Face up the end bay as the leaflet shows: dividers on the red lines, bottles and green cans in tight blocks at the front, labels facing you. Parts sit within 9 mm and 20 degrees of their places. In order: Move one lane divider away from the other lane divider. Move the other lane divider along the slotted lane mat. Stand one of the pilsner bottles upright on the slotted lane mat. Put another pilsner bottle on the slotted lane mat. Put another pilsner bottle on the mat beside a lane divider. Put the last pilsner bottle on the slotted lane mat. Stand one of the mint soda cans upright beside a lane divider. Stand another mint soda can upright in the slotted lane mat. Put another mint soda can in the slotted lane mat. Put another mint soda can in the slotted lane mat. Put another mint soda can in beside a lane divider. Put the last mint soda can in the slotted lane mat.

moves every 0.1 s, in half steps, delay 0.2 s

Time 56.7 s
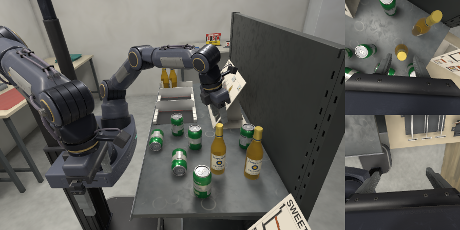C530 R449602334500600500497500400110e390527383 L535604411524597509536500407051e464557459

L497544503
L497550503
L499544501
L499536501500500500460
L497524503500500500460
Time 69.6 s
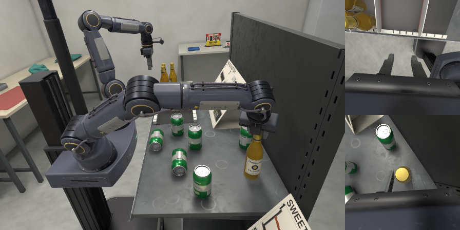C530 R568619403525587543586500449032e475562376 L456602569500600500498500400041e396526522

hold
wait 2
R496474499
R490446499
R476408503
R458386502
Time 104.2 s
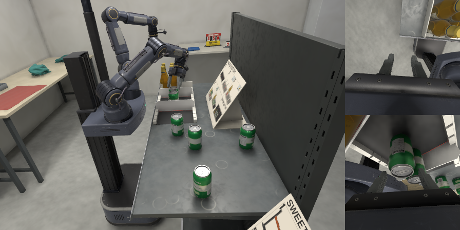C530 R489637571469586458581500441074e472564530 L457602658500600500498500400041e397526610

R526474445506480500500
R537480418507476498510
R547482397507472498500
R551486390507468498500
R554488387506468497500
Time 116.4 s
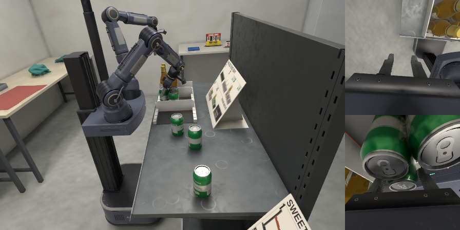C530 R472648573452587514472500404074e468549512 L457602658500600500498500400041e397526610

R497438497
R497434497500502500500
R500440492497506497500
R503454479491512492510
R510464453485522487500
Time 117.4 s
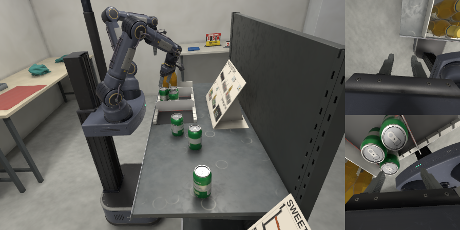C530 R476626558469594510449492414084e451533499 L457602658500600500498500400041e397526610

R527508381486532479500
R527512378491526483500
R525514380492518488500
R524514381495514490500
R523514380495510493500
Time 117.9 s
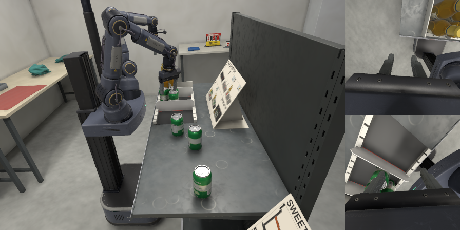C530 R484627525491600504421495438084e436527484 L457602658500600500498500400041e398526610

R521514381497508494500
R520512389497508494500
R519510396498506496500
R515508421498504496500
R510506447
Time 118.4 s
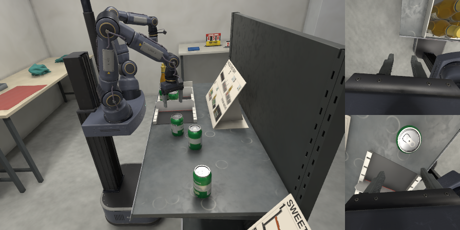C530 R491631494498600501415499447084e431527473 L457602658500600500498500400041e397526610

R506502467
R502500480
R500500492
hold
hold
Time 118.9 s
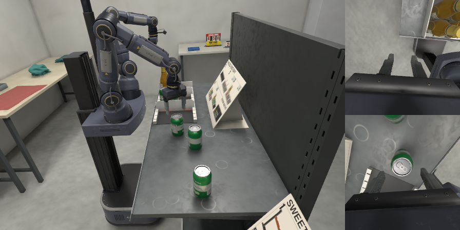C530 R494633480500600501414500449084e431527470 L457602658500600500498500400041e397526610

hold
hold
R499500501
hold
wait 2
R497514500
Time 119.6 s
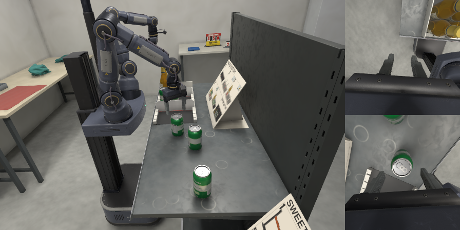C530 R494633480500600500414500448084e432527470 L457602658500600500498500400041e397526610

R499532501
R500546500
R500550500
R499546499
R497536500500500500460
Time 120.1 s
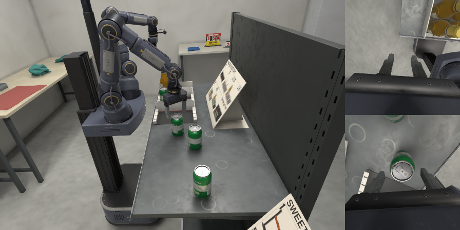C530 R494641480500600500414500449084e436528472 L457602658500600500498500400041e397526610

R497524500500502500460
R499514499500502500460
R499506499
R497500500500500500460
R497498500500498500460
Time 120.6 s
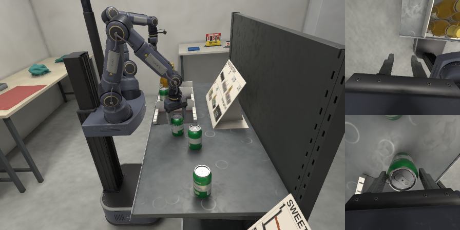C530 R494648480500600500414500449069e443531473 L457602658500600500498500400041e397526610

R497498500500498500490
R497498500500500500490
R497498500500500500490
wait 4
R499484499500496500500
R499468501500488500500
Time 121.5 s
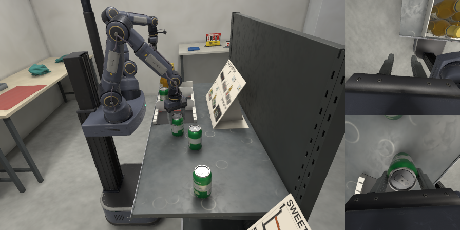C530 R494648480500600500414500449065e443531473 L457602658500600500498500400041e397526610

R498456511501468499500
R495446523501446499500
R493436537500432500500
R492430550500426500500
R490434556500424500500
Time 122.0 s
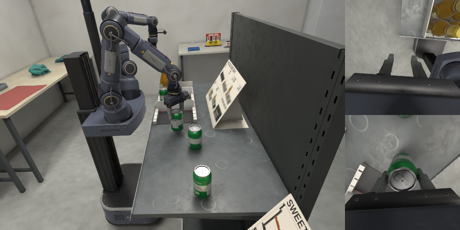C530 R494640483500600501429500430065e437529471 L457602658500600500498500400041e397526610

R490438559500420500500
R489446557500422500500
R489452557500422500500
R484456559500420500500
R483460560501420499500
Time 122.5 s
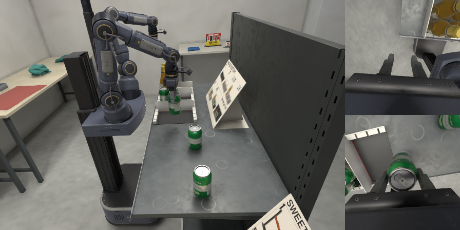C530 R491623498499600500494500400065e429527470 L457602658500600500498500400041e397526610

R483466560503422500500
R483472560501422501500
R480476563500420500500
R478482566500420500500
R476486568500420500500
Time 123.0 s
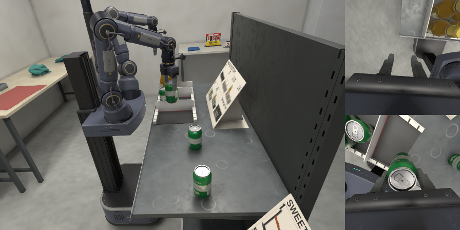C530 R487614514499600500563500423065e429527471 L457602658500600500498500400041e397526610

R475490566500424500500
R472494572501422499500
R471498574501420499500
R470504575500422500500
R468508577501424501500
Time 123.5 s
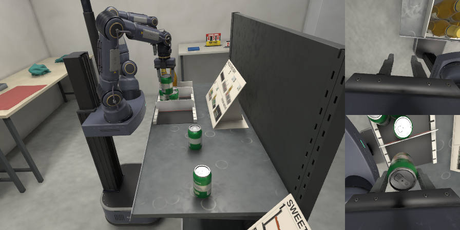C530 R481611533500600499599500487065e434527476 L457602658500600500498500400041e397526610

R469508572501424501500
R472508564500428500500
R479506541501446499500
R488502519503464500500
R494500503501480501500
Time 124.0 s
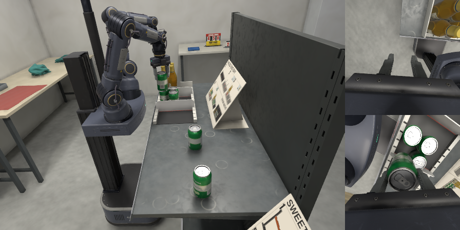C530 R474614553500600499583501556065e444529486 L457602658500600500498500400041e397526610

R499498499500494500500
hold
hold
hold
hold
hold
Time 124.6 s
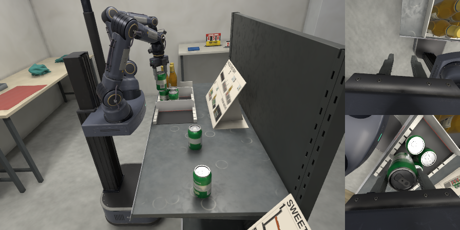C530 R472614556500600500572500569065e445530487 L457602658500600500498500400041e397526610

R497496494
hold
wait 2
R499520499
R497544497
R497566497
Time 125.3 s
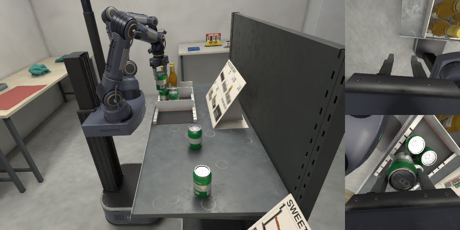C530 R472614555500600500572500569065e445530487 L457602658500600500498500400041e397526610

R497578497
R497584497
R496584496
R496570496
R497556497
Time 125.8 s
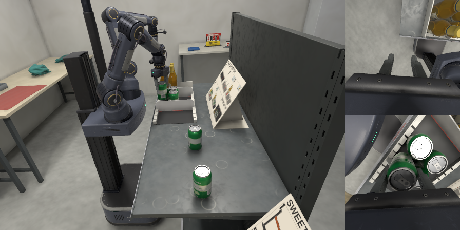C530 R472633555500600500572500569065e452533492 L457602658500600500498500400041e397526610

R497540497
R497526497
R494512497
R494502497
hold
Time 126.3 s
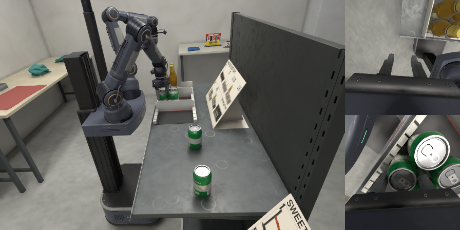C530 R473648555501600500572499569065e457537499 L457602658500600500498500400041e397526610

hold
R494504497500500503510
R494504497500500503509
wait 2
R497500497500500500500
R497498497
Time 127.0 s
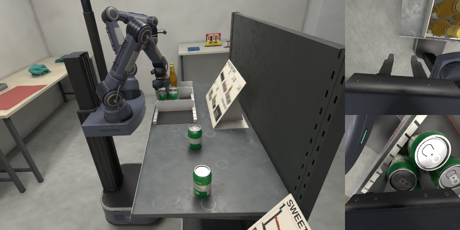C530 R472648555500600500572500569075e458537499 L457602658500600500498500400041e397526610

hold
hold
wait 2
R499476499
R499454499
R499440499
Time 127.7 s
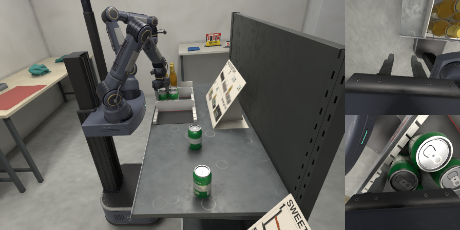C530 R472648555500600500572500569074e458537499 L457602658500600500498500400041e397526610

R498438496500502500500
R501448493500510500500
R503466484500522497500
R514474461498538496500
R522474437500550494510
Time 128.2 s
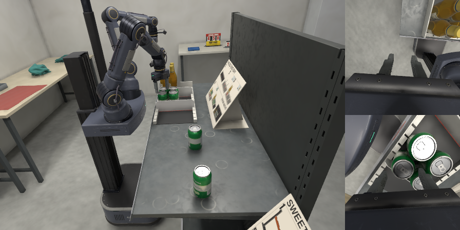C530 R472634555500600500574500567074e452533492 L457602658500600500498500400041e397526610

R533476411501560493500
R540478393501566493500
R543482385504572493500
R544486383504574493500
R544490383502574491500
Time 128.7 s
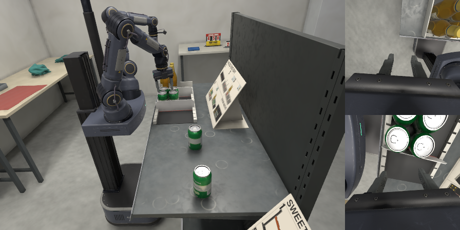C530 R480628536505600499597495524074e441529480 L457602658500600500498500400041e398526610

R543492388504574490500
R544496386507574490500
R543500388507572490500
R544504386508574491500
R546506387509572490500
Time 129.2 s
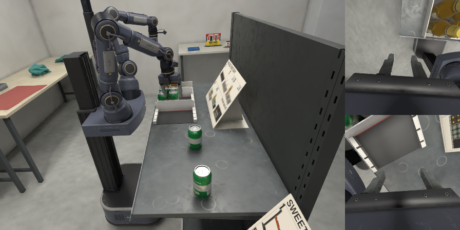C530 R492626506512599498589488456084e429527469 L457602658500600500498500400041e397526610

R544510389509570490500
R544512386509570490500
R544516386511568491500
R544516389512564490500
R538516399511560491500
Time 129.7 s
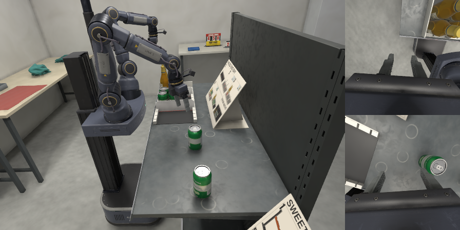C530 R505628475519598497540489409084e429528465 L457602658500600500498500400041e397526610

R530514416511552491500
R520510445510542492500
R510504471505532494500
R504500490503516497500
hold
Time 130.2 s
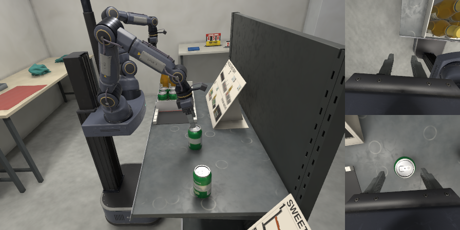C530 R514632451524597496488499401084e436531463 L457602658500600500498500400041e397526610

hold
hold
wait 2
R497498503
hold
hold
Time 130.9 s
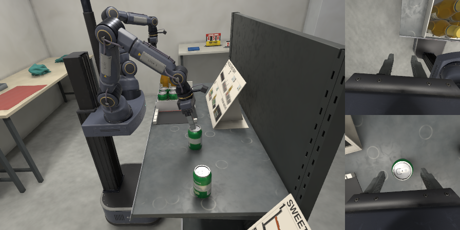C530 R515632449525597496481500402084e436531463 L457602658500600500498500400041e397526610

hold
R497514500
R497532500
R497548500
R499552499
R499546499
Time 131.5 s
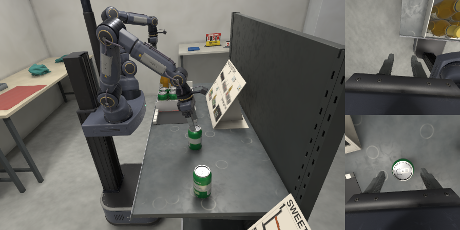C530 R515636450525597496481500402084e438532463 L457602658500600500498500400041e397526610

R497538500499500499460
R497526500499500499460
R497514500500500500460
R497506500
R500500500500500500460
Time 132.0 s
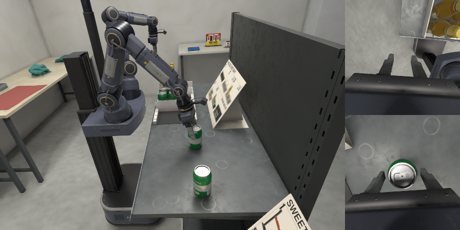C530 R515647450525597495482500402083e445535462 L457602658500600500498500400041e397526610

R500498500500500500490
R499500499500500500490
R499500499501500499490
hold
hold
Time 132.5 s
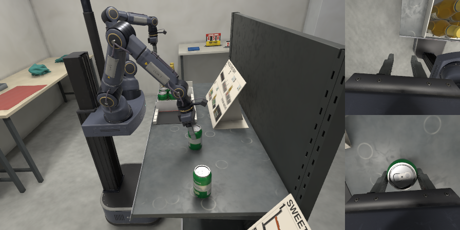C530 R515648450525597495482500402065e446536462 L457602658500600500498500400041e397526610

R499500501
hold
hold
R499480504
R498462511
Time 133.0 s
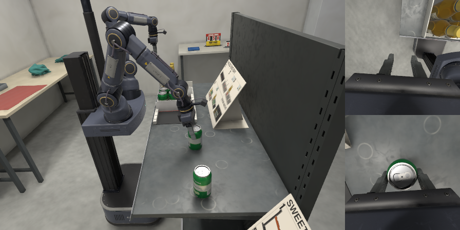C530 R515648450525597495482500402065e446536462 L457602658500600500498500400041e397526610

R496450531499492499500
R491448554499482499500
R490446580500474500500
R488442600500466500500
R486442611500462500500
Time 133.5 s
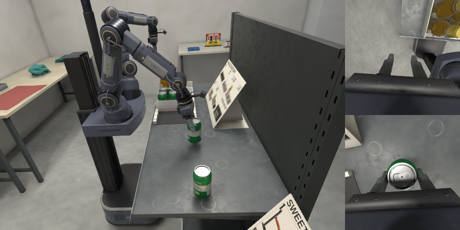C530 R514639456526597497488500401065e439532464 L457602658500600500498500400041e397526610

R483448614500462500500
R484452615500458500500
R483456617501456499500
R482460618503456500500
R479462621500454500500
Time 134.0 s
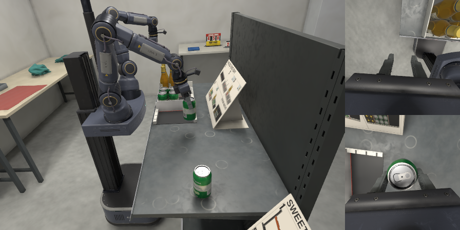C530 R510625486525597505523499403065e431528467 L457602658500600500498500400041e397526610

R478468623500454500500
R476472624500454500500
R476476621501456501500
R477478620503456500500
R475482623501456499500
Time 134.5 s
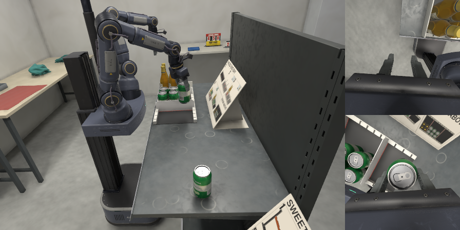C530 R505617519520597515561499421065e433528472 L457602658500600500498500400041e397526610

R475486620501460499500
R475490620500464500500e538508559
R476492619500466500500e537512566
R473494622501466499500
R474498617503470500500
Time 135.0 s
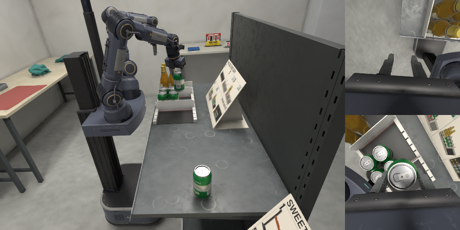C530 R499613552512597521587500450065e443529484 L457602658500600500498500400041e397526610

R477500609503474500500
R481502596501476499500
R488502567501482499500
R492500541501490501500
R495498517501496501500
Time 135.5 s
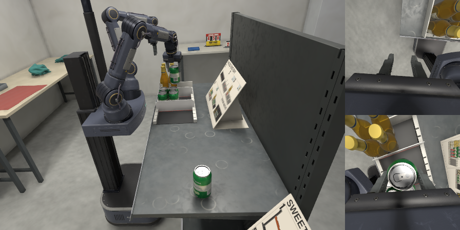C530 R493613583506597524597500476065e453535503 L457602658500600500498500400041e397526610

hold
hold
hold
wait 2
R498496496
R498496493
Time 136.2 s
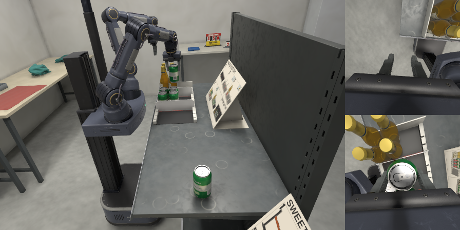C530 R492614589504597525598501480065e455537507 L457602658500600500498500400041e397526610

hold
hold
hold
R496518499
R496544499
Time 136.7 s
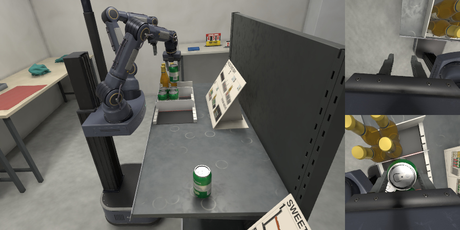C530 R492614589504597525598501480065e455537507 L457602658500600500498500400041e397526610

R497566497
R497576497
R496584496
R494584497
R493572499
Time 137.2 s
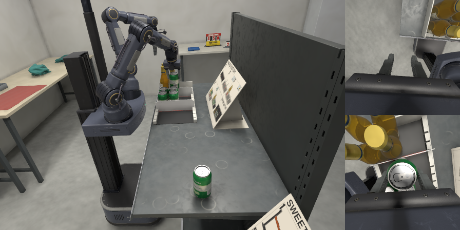C530 R492630589504597525598501481065e458539510 L457602658500600500498500400041e397526610

R493556499
R494540497
R494524497
R497510497
R497502497
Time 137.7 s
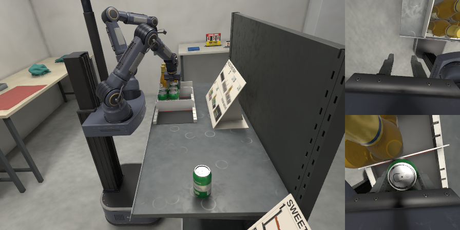C530 R491647589504597525598501481065e463545515 L457602658500600500498500400041e397526610

R497502497500500500500
hold
hold
R497504497500500500510
R497504497500500500509
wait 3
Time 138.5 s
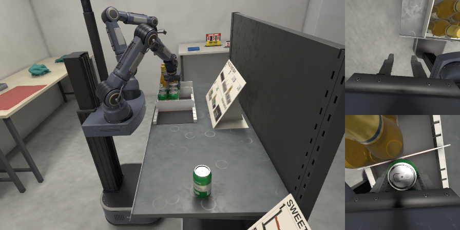C530 R491647589505597525598500480065e463545516 L457602658500600500498500400041e397526610

hold
hold
hold
R499474499
R499450499
R499434499
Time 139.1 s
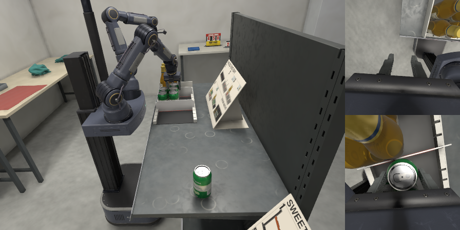C530 R491648589505597525598500480074e463545516 L457602658500600500498500400041e397526610

R498436496
R501452484499506501500
R501470466497512503500
R505482435497516506500
R510486403497518506500
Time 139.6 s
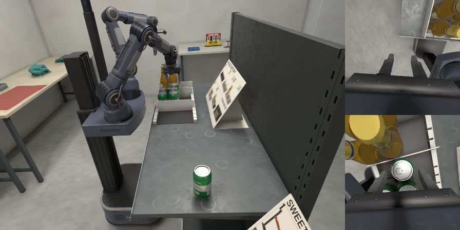C530 R491634588505597525598500479074e459540511 L457602658500600500498500400041e397526610

R511490383497520506500
R511492375497520506510
R512492371497520506500
R512494371497520506500
R514496369496520504500
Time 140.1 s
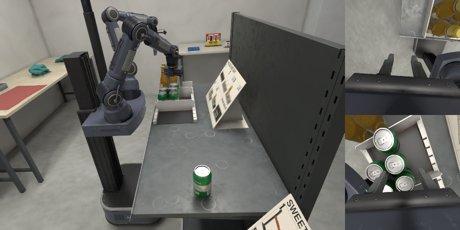C530 R494630562504597522592504462074e453534493 L457602658500600500498500400041e397526610

R514496369496520504500
R512496371496522504500
R512496371497524506500
R512498368497526506500
R514498372495526506500
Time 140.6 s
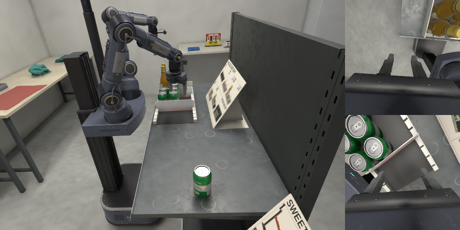C530 R498629528504598519583507445084e444531475 L457602658500600500498500400041e397526610

R514498369495530506500
R514498372495532506500
R512500371495536506500
R514500369492542506500
R514500369490552508500
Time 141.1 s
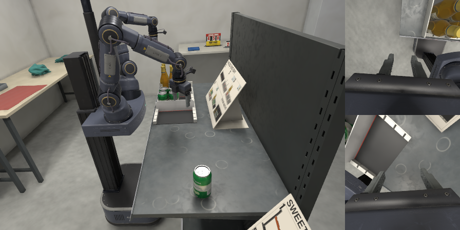C530 R502629492503599515565510425084e436530465 L457602658500600500498500400041e397526610

R514502372490558508500
R514504369490558508500
R512506371490552505500
R512506371492542503500
R514506369493532502500
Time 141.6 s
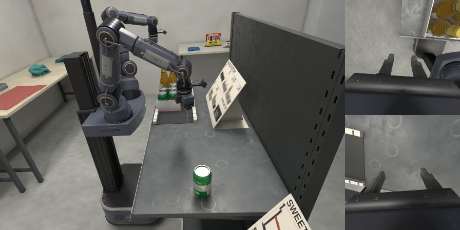C530 R506630457501600507522506403084e438533461 L457602658500600500498500400041e397526610

R515506370496522502500
R514506375497516500500
R512504371497514500500
R512504371496512499500
R512504376497508497500
